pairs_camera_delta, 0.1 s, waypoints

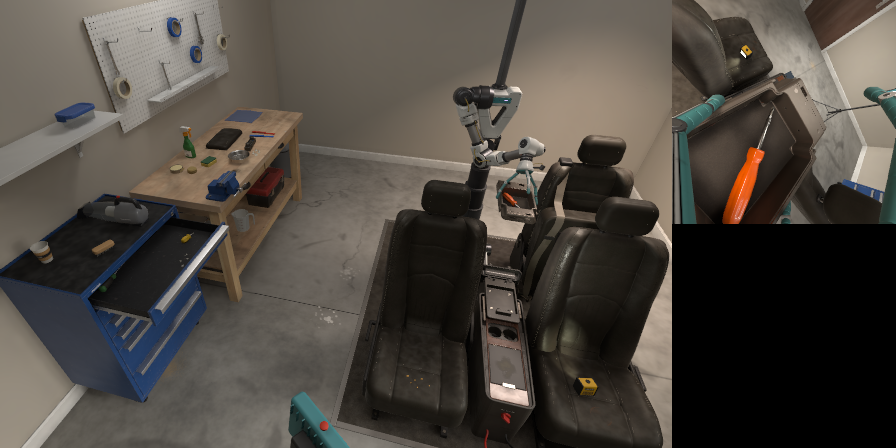R 948 -124 1987, -18 98 -8, -93 -19 -32, 175, tips 0 -102 194, 108 63 182, -99 61 189. Base. Camera 1748, 0 -80 -60

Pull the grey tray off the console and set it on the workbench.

position x=+0 y=-3 z=+0 rotation rx=+0.0 ry=-0.1 rz=+0.0 thumb thumb_x=+0 thumb_y=+20 thumb_z=+6 index index_x=+0 index_y=+0 index_z=+0 middle middle_x=+19 middle_y=-20 middle_z=+11 | base forward=-48 left=-29 turn_left=+0.1
